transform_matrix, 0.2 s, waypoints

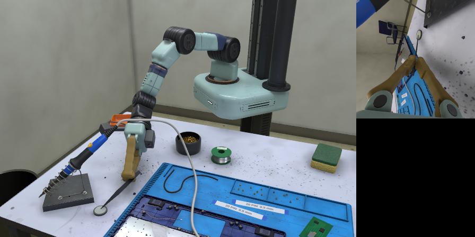R 481 318 39, 43 79 -43, -20 -38 -90, 1. Camera 607 935 486, -34 -83 -44, -92 38 -1
matrix: 0.881 -0.198 0.430 0.481 -0.473 -0.382 0.793 0.318 0.007 -0.902 -0.431 0.039; gripper: 0.001

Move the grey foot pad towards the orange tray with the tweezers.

matrix: 0.881 -0.208 0.424 0.459 -0.473 -0.386 0.792 0.293 -0.001 -0.898 -0.439 0.039; gripper: 0.000
